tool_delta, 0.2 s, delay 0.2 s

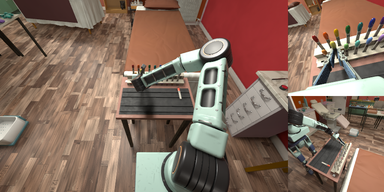R -22 614 656, 1 57 82, 100 0 -1, 13. Base. Camera 713, 0 80 61, 100 0 0

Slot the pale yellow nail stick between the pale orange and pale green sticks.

R495500503500500500495 B500500500
